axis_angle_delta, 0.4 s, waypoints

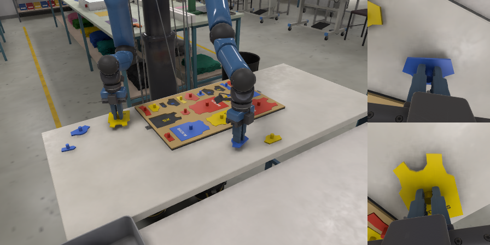R 329 -298 34, 0 0 -100, -29 -96 0, 13. L 651 93 33, 0 0 -100, 41 -91 0, 13. Base. Camera 1391 -328 630, -81 24 -53, 31 95 -4

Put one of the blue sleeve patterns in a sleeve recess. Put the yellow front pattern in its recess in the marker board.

right position: 0.4 1.3 2.8; rotation: -0.01 -0.01 1.00 7.3; gripper: 0.0
left position: -2.9 0.5 2.8; rotation: 0.00 0.02 -1.00 7.4; gripper: 0.0
base: 0.0 0.0 0.0
